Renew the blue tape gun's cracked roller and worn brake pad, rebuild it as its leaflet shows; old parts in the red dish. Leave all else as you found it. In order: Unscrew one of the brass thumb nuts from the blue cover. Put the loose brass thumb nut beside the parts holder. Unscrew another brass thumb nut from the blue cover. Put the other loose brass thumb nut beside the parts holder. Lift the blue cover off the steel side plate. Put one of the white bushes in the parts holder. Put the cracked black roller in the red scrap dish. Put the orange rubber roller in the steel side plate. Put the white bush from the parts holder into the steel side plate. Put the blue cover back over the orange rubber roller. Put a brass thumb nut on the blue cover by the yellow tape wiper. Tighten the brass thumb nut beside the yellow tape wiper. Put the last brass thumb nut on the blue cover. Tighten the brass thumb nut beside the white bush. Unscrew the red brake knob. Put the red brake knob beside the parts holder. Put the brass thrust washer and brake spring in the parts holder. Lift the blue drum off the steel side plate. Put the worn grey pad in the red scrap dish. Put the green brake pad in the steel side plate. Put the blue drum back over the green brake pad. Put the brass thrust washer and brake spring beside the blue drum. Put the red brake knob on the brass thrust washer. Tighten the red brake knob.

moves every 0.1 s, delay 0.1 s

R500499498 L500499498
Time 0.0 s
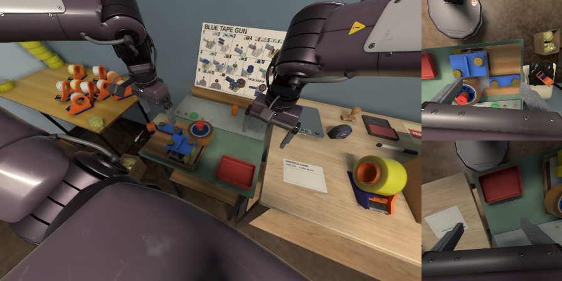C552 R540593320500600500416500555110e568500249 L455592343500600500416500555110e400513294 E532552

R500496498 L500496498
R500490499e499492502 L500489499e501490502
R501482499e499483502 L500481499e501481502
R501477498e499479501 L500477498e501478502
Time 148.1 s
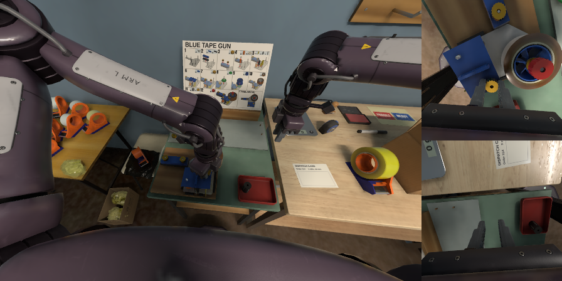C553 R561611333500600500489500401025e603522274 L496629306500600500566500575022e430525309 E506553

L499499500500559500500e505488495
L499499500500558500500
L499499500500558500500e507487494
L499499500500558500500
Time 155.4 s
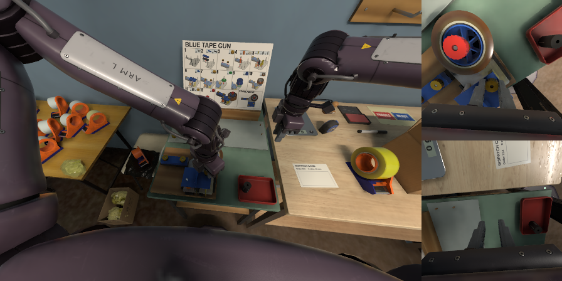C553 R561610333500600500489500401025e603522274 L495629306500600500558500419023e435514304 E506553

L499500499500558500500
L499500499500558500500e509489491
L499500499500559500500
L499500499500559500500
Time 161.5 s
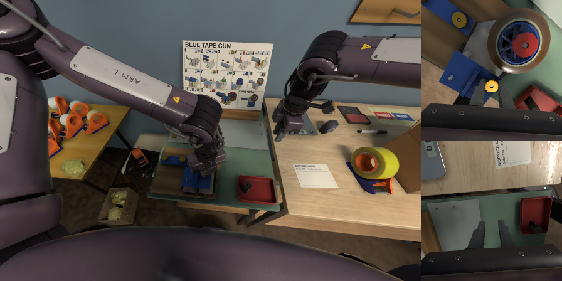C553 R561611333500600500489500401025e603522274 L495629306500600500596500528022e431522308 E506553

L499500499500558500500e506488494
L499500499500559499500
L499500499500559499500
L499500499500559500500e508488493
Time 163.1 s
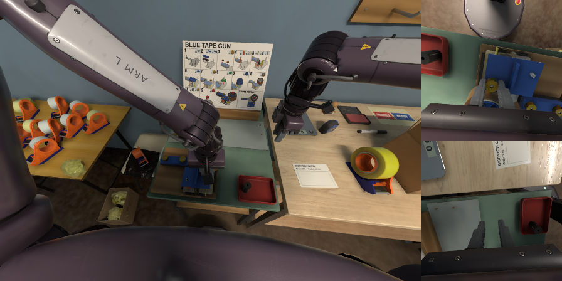C553 R561611333500600500489500401025e603522274 L495629306500600500400500509022e446502293 E506553

hold
L499500499500500500500
hold
L499499499500496500500
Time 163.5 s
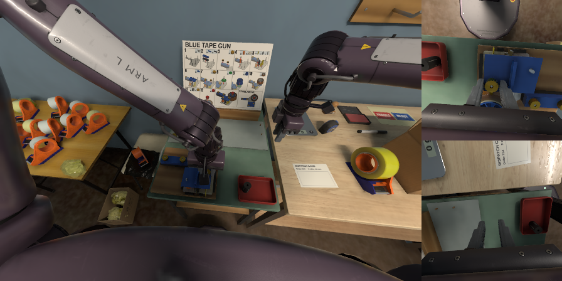C553 R561611333500600500489500401025e603522274 L495629306500600500401500514030e447501293 E506553

L499499499500475500500e497504504
L500499499500453500500
L499499499500444500500
L499500500500443500500
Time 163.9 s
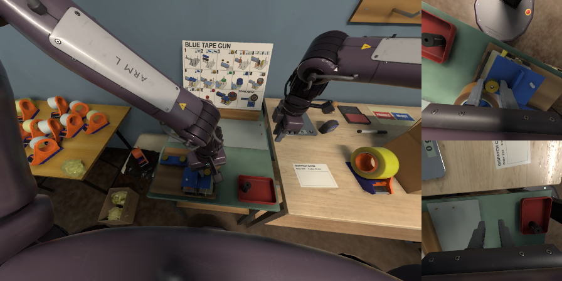C553 R561610333500600500489500401025e603522274 L495629306500600500406500466030e445503294 E506553

L499500500501442500500e490511511
L499499499501442500500
L499499498500442500500
L499500499500442500500e491512509
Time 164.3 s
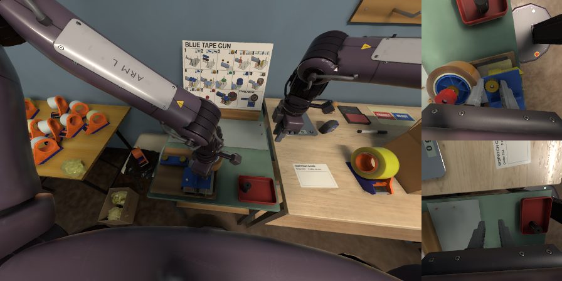C553 R561610333500600500489500401025e603522274 L495629306500600500467500406030e440508299 E506553

L499500500500442500500
L499500499500442500500
L499499499501442500500e493511508
L499499499501443500500
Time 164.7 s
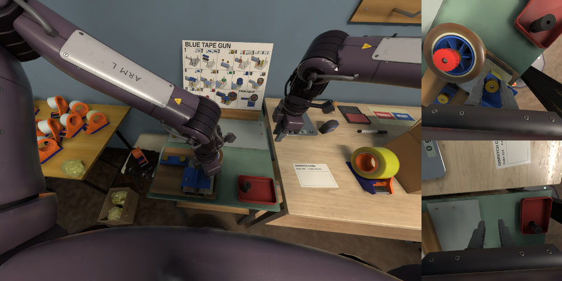C553 R561610333500600500489500401025e603522274 L495629306500600500553500415030e435514303 E506553

L499500498500443500500
L500500499500442500500e495512507
L500499499500442500500
L499500499500442500500
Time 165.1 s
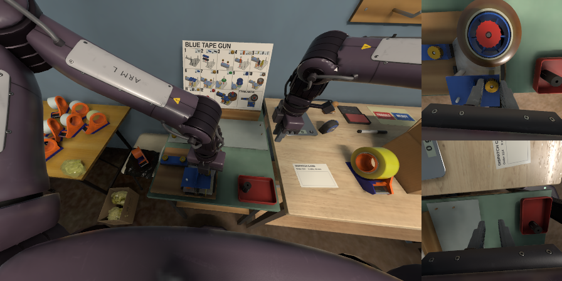C553 R561610333500600500489500401025e603522274 L496629306500600500599500487030e433519306 E506553

L499500499500442500500e495512506
L499499499500443500500
L499499499500443500500
L500500499500442500500e497511505
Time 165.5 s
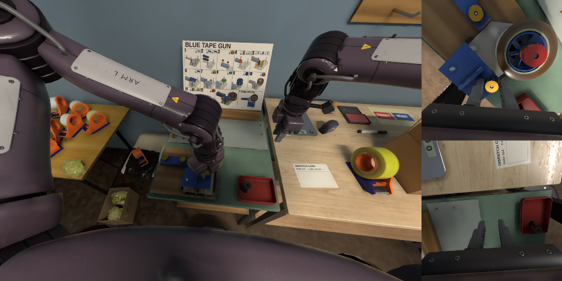C553 R561611333500600500489500401025e603522274 L495629306500600500573500569030e430524309 E506553

L500500499500442500500
L499500499500442500500
L499500499500442500500e498510503
L499499499500442500500
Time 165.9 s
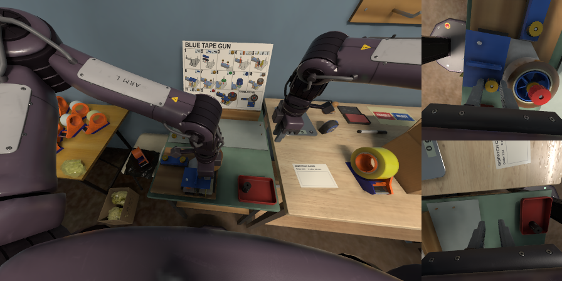C553 R561611333500600500489500401025e603522274 L495629306500600500492500600030e428530311 E506553

L500499499500443500500
L499500499500446500484e498510503
L499500499500466500500
hold
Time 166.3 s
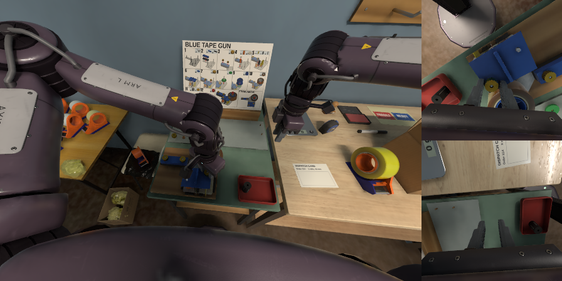C553 R561610333500600500489500401025e603522274 L495629306500600500422500563030e427533312 E506553

hold
hold
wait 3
L499499499500524500500
L499499499500549500500
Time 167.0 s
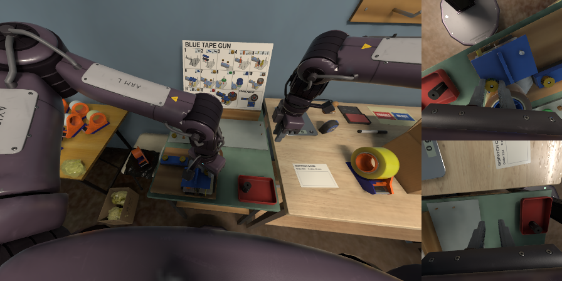C553 R561610333500600500489500401025e603522274 L495629306500600500420500560023e427534312 E506553

L499499499500557500500e503489497
L499499499500558500500
L499499499500558500500e504489496
L499499499500558500500
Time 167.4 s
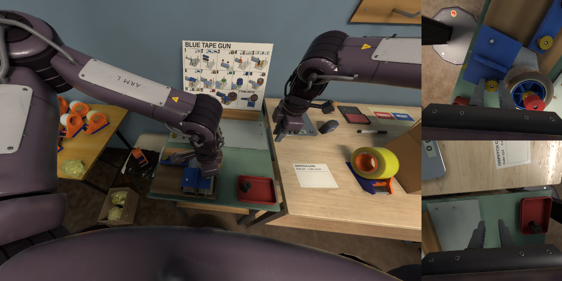C553 R561611333500600500489500401025e603522274 L495629306500600500489500599023e428530311 E506553

L499499499500558500500e504489496
L499499499500558500500
L499499499500558500500e505488496
L499499500500557500500
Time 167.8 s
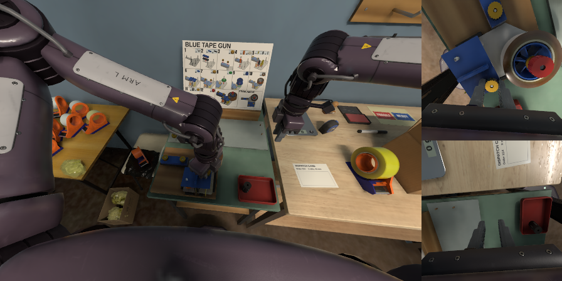C553 R561610333500600500489500401025e603522274 L495629306500600500570500571023e430525309 E506553

L499499500500558500500e506488495
L499499500500558500500
L499499500501557500500
L499499500501558500500e508487493
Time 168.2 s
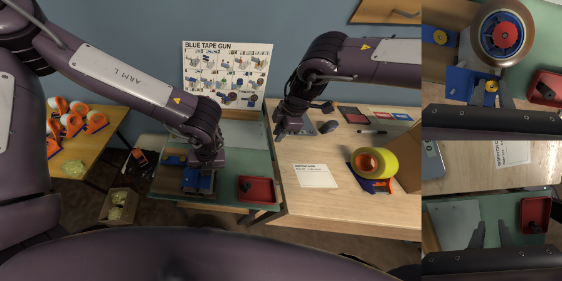C553 R561611333500600500489500401025e603522274 L495629306500600500600500491023e432520307 E506553

L500499500500558500500
L500499500500558500500
L500499500500558499500e508487492
L500499499500558499500
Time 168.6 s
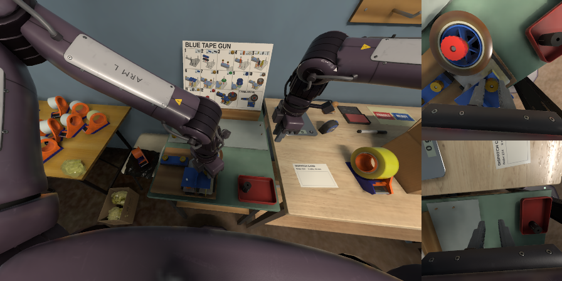C553 R561611333501600500489500401025e603522274 L495629306499600500556500417023e435515304 E506553

L500499499501558499500
L500499499500558499500
L500499499500558500500e512488490
L499499499501558500500
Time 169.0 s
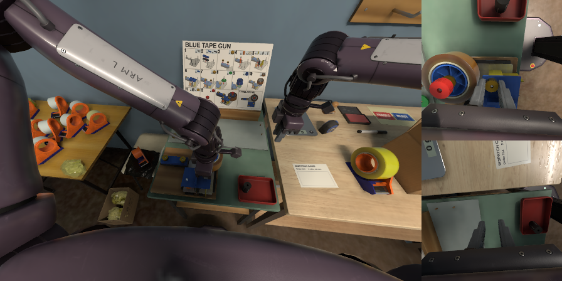C553 R561611333501600500489500401025e603522274 L495629306500600500471500404023e439509300 E506553

L499499499501557500500
L499499499500558500500
L499499499500559500500e514489489
L499499499500556500500
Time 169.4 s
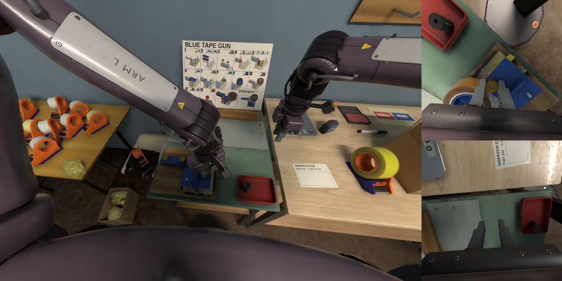C553 R561610333500600500489500401025e603522274 L495629306500600500408500461022e443504296 E506553

L500498499500536500500
L499496499
hold
hold
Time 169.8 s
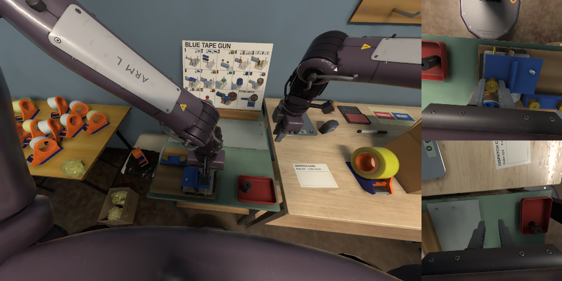C553 R561611333500600500489500401025e603522274 L495629306500600500401500512023e446501292 E506553

hold
L499497499501501500514
L499497499501500500509
L499497499500500500500
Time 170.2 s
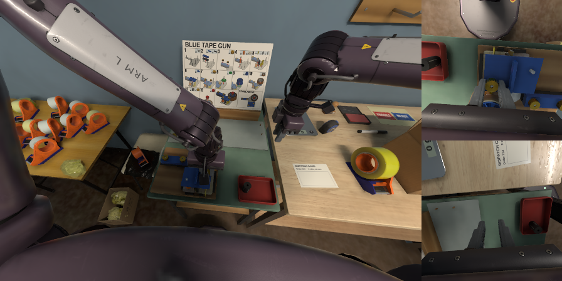C553 R561610333500600500489500401025e603522274 L495629306500600500401500514023e447501292 E506553

hold
hold
L499499498
hold
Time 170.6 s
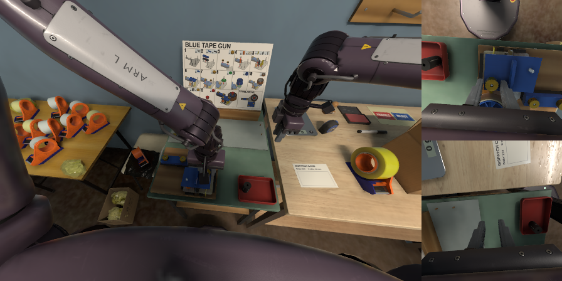C553 R561611333500600500489500401025e603522274 L495628306500600500401500513032e446501292 E506553

hold
L499493499
L498486500500499500500
L494485505500495500500
L489487511500490500500
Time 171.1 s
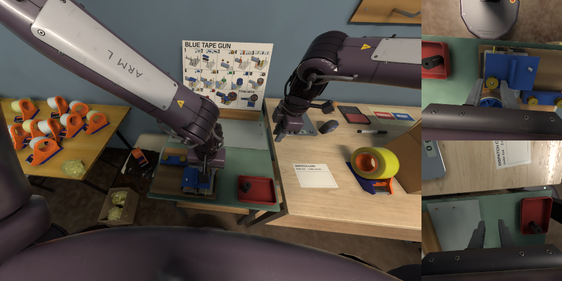C553 R561611333500600500489500401025e603522274 L495625306500600500401500513032e445499290 E506553

L481492523500482500500
L475497533500475500500e477509509
L471499538500470500500e467519517
L469500540501468500500e461527520
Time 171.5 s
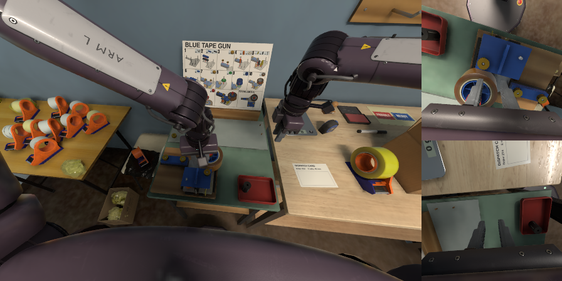C553 R561610333500600500489500401025e603522274 L488622316500600500401500487032e436500291 E506553

L467500541501468500500e462531519
L467499541500467500500e466533517
L468499540500467500500e472534515
L469500540501468500500e478534513
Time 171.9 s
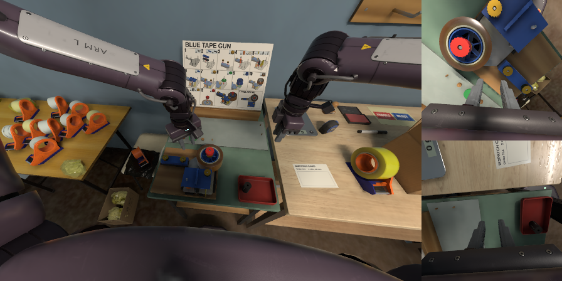C553 R561611333500600500489500401025e603522274 L475622335501600500420500441032e420513299 E506553

L469500540501468501500e486529511
L469501540500468501500e495522510
L471508538500470500500e498524511
L474517533501473500500e502524512
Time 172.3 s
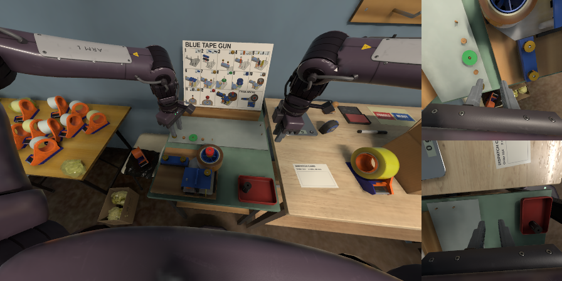C553 R561611333501600500489500401025e603522274 L461622353500600499458500409032e412525303 E506553

L482528523501481500500e506522512
L490533514501489500500e505526512
L496528505e501526509
L500517500501499500500
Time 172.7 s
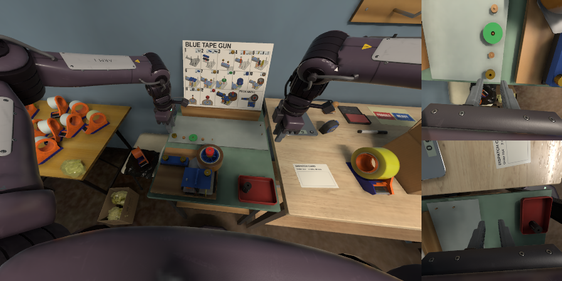C553 R561610333501600500489500401025e603522274 L453634364500600500488500401032e412536308 E506553

L501507499
hold
L500500498
hold
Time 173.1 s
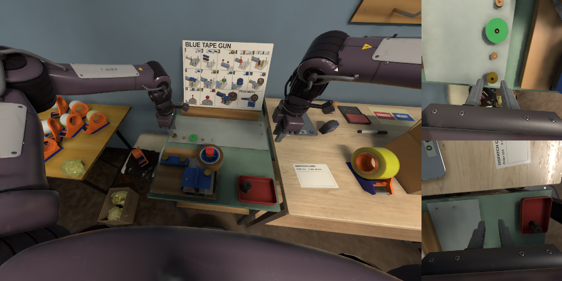C553 R561610332501600500489500401025e603522274 L453638365500600500489500401032e412540309 E506553

L500501499
L500507499
L500513498
L500516498
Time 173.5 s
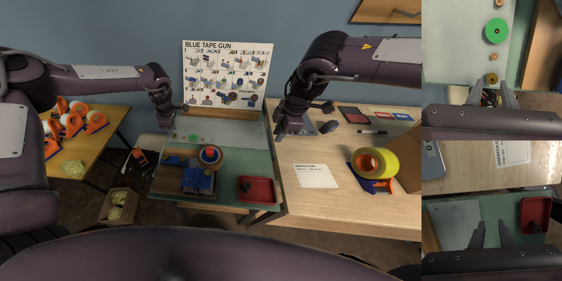C553 R561610333501600500489500401025e603522274 L453640365500600500488500401032e412541309 E506553

L500516499
L500510499
hold
L501499499500500500500
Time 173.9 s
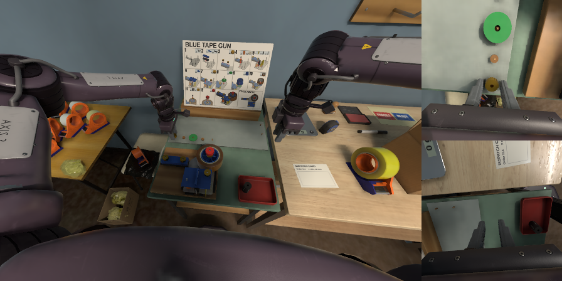C553 R561610333501600500489500401025e603522274 L453647365500600500489500401032e413544310 E506553

L500498499500500500482
hold
hold
hold
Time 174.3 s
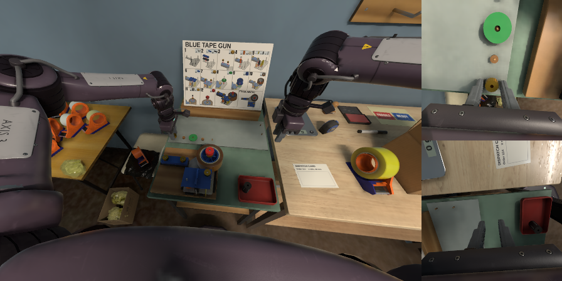C553 R561610333501600500489500401025e603522274 L453646365500600500488500401032e413544310 E506553

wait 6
L501499498
hold
hold
L501494498
L501487498
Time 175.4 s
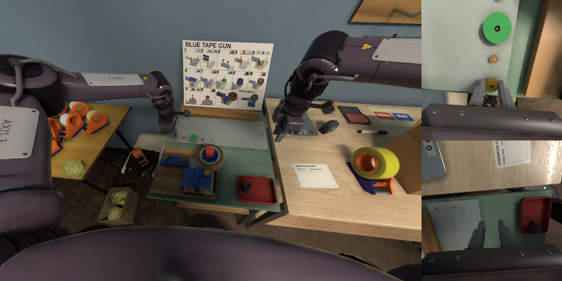C553 R561610332501600500489500401025e603522274 L453646365500600500489500401023e413544310 E506553

L501473498
L499459498500499500500
L501449494500496500500
L504447488500491500500
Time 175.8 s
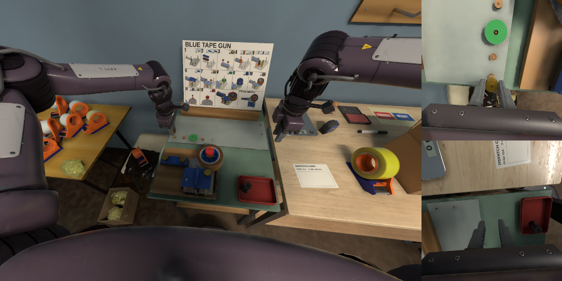C553 R561610332501600500489500401025e603522273 L453635364500600500489500401023e411538308 E506553

L508453476499480501500e496477489
L513462465499469500500e496473486
L517476456499462500500e493480486
L518488450499457500500e490494490
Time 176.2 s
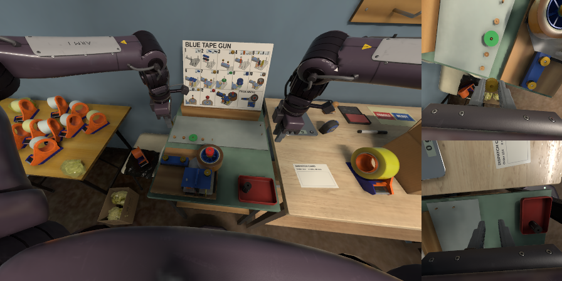C553 R561611332501600500489500401025e603522274 L457615355500600501518501402023e407527301 E506553

L519496448499455500500e489503494
L519499449500455500500e492505497
L519500449500456500500e496504499
L520499450499457499500e501495498
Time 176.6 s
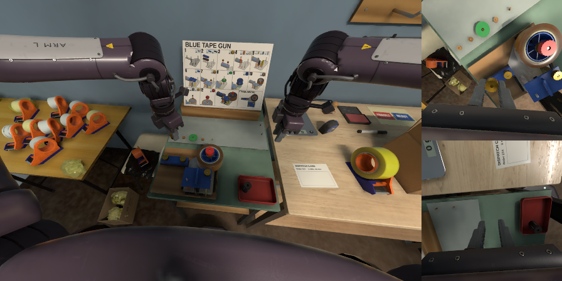C553 R561610333501600500489500401025e603522274 L465612333500600501575501434023e402526298 E506553

L520500451499457499500e505492499
L519500451499457500500e507496503
L517501454499460500500e510496504
L514502462500466500500e512490503
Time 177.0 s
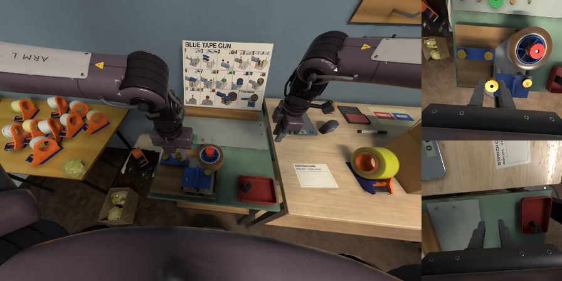C553 R561610333501600500489500401025e603522274 L473612312500600501600500494023e403524297 E506553

L510506472500476500500e511493504
L506511485499488499500e508501506
L502512494499496499500e504506506
L500506499
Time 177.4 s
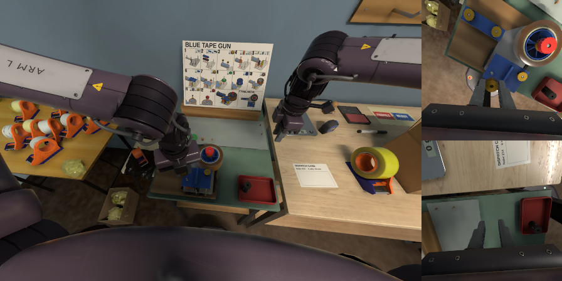C553 R561611333500600500489500401025e603522274 L477615300500600500595500530023e407522299 E506553

hold
hold
hold
L500506499
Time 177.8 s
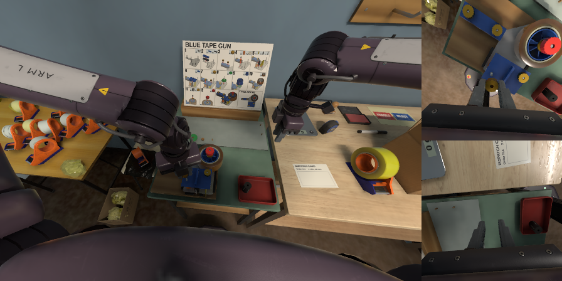C553 R561611333501600500489500401025e603522274 L477617299500600500595500531023e407523299 E506553

L499514500
L499520500
L500522500
L500517499
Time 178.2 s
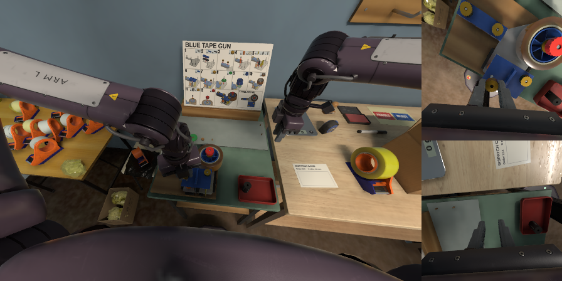C553 R561611333501600500489500401025e603522274 L477622300500600500595500531023e408526302 E506553

L499510498
hold
L500500499
hold
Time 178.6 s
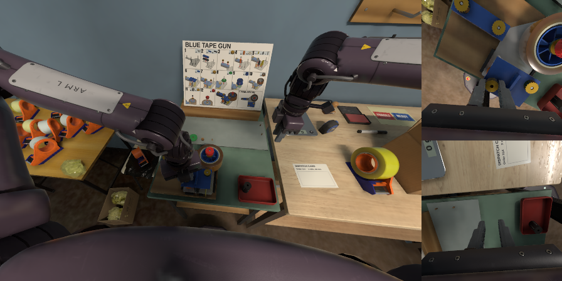C553 R561611333501600500489500401025e603522274 L477628300500600500595500531023e409529304 E506553

hold
L500500499
L500502499500504500500
L500502499500524500500e503497500
L500500499500546500500
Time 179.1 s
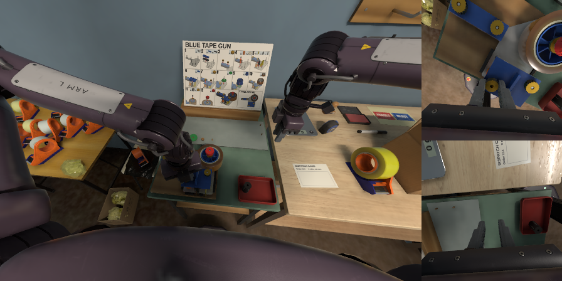C553 R561611333501600500489500401025e603522274 L477628300500600500597500524023e410529304 E506553

L500500499500556500500
L500500499500557500500e504493498
L500500499500557500500
L500500499500557500500
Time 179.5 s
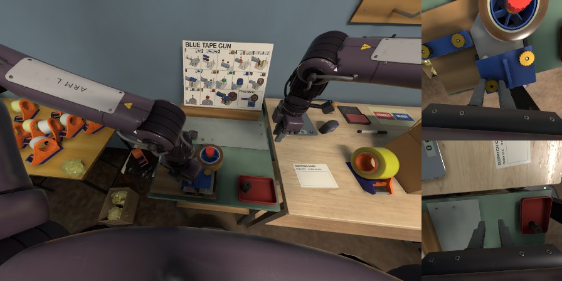C553 R561610333501600500489500401025e603522274 L477628300500600500583500444023e411526303 E506553

L500500499500558500500e504492498
L500500499500558500500
L500500499500557500500
L500500499500557500500e504492498
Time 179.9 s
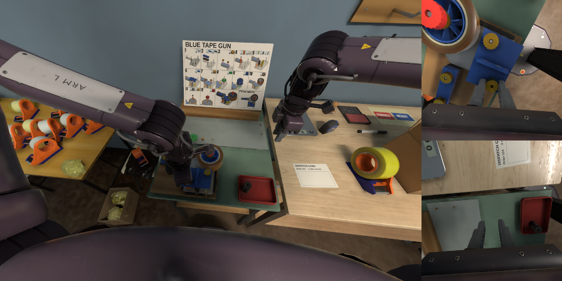C553 R561610333501600500489500401025e603522274 L477628300500600500509500400023e413522302 E506553

L500500499500558500500
L500500498500558500500
L500500498500557499500e505492497
L500500498500557500500
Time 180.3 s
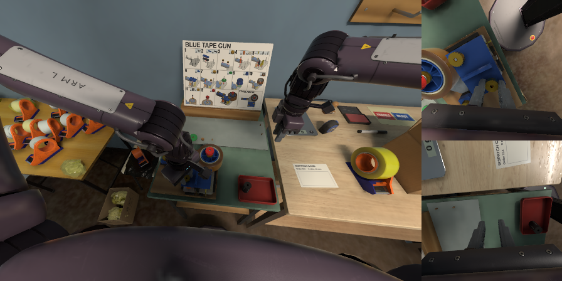C553 R561610333501600500489500401025e603522274 L477628300500600500429500430023e414519301 E506553

L500500498500558500500
L500500498500554500515
L500500498500533500507
hold
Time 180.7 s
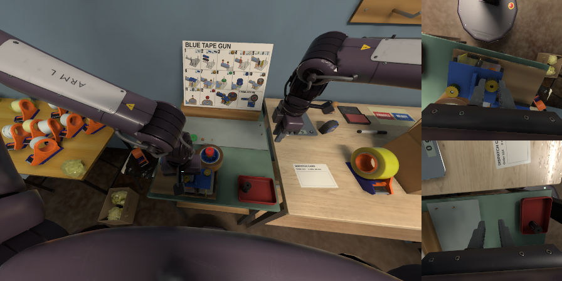C553 R561611333501600500489500401025e603522274 L477628300500600500400500503023e416516300 E506553

hold
L500500498500500500500
hold
L499500500500496500500
